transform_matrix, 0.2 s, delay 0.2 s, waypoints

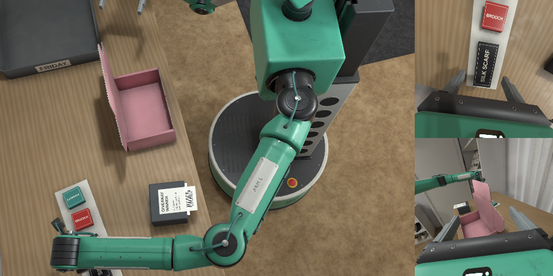R 552 -147 288, 22 97 -12, 98 -22 2, 110. L 663 573 97, 3 -6 -100, -94 -35 -1, 82. Base. Camera 333 730 1310, -2 -38 -92, -100 5 0
right matrix: 0.010 0.976 0.216 0.552 0.121 -0.216 0.969 -0.147 0.993 0.017 -0.121 0.288; gripper: 0.110
left matrix: 0.352 -0.935 0.035 0.663 -0.933 -0.354 -0.062 0.573 0.070 -0.011 -0.998 0.097; gripper: 0.082
base: 0.000 0.000 0.000

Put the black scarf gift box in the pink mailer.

right matrix: 0.008 0.976 0.216 0.552 0.121 -0.216 0.969 -0.147 0.993 0.018 -0.120 0.288
left matrix: 0.352 -0.935 0.035 0.661 -0.933 -0.354 -0.061 0.570 0.069 -0.011 -0.998 0.053
